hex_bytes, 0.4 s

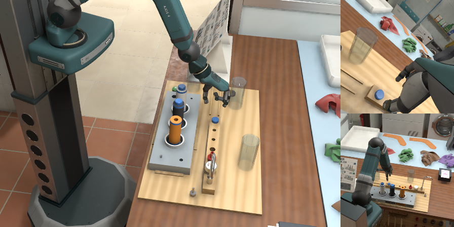R 194 966 1161, -2 100 0, 97 2 -24, 34, tips 15 13 124, 15 80 126, 6 44 74. Base. Camera 1096, 2 66 75, 100 -3 0

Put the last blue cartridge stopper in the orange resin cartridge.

80484D9BB800800800A5F800800800800800800800800800800800800
